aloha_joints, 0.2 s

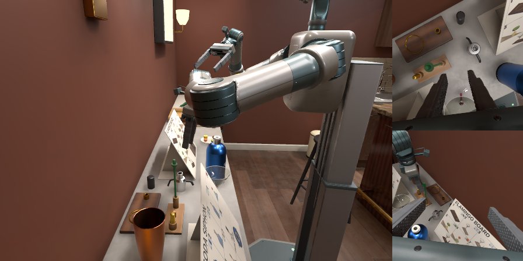R joints 52 45 -17 142 -99 88 21, 505 -149 550, 50 65 -58, 81 -59 3, 128. L joints 74 47 -84 127 -112 89 71, 516 198 279, 17 -3 -98, -15 -99 0, 42. Torso joints 918. Base. Camera 320 1069 652, 17 -93 -34, -98 -19 2
[1.292, 0.823, -1.465, 2.223, -1.949, 1.545, 1.235, 0.33, 0.910, 0.793, -0.296, 2.478, -1.725, 1.532, 0.372, 1.00, 0.918, 0.000, 0.000, 0.000]

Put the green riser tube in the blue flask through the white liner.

[1.267, 0.905, -1.450, 2.138, -1.956, 1.508, 1.197, 0.33, 0.910, 0.793, -0.296, 2.478, -1.725, 1.532, 0.371, 1.00, 0.918, 0.000, 0.000, 0.000]
